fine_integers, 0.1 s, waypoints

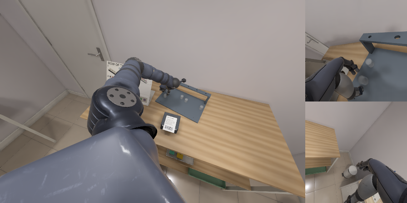R 351 -437 525, 0 0 -100, 100 0 0, 96, tips 15 -12 123, 21 106 124, 4 106 125, -13 107 122, -28 104 102. L 482 586 63, 0 0 -100, -2 -100 0, 40, tips 14 -19 124, 24 -74 125, 6 -74 125, -10 -40 66, -22 -40 59. Base. Head 63 51. Camera 85 68 726, 29 56 -77, 89 -46 0
35121,-43708,52547,-22207,-22215,-9,9600,1492,-1204,12306,2112,10565,12424,394,10633,12532,-1255,10669,12163,-2816,10436,10223,48168,58561,6340,31411,-284,-22,3989,1444,-1908,12411,2415,-7411,12545,647,-7384,12477,-962,-3986,6563,-2167,-3960,5926,0,0,0,10937,8856

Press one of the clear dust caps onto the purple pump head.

35188,-43671,52485,-22205,-22214,-5,9600,1492,-1200,12307,2112,10562,12425,393,10631,12533,-1256,10666,12164,-2816,10434,10224,48376,58591,4092,31413,-285,-29,3992,1452,-1902,12413,2413,-7417,12543,644,-7390,12473,-968,-4054,6496,-2154,-3961,5932,1,22,6,10915,8854
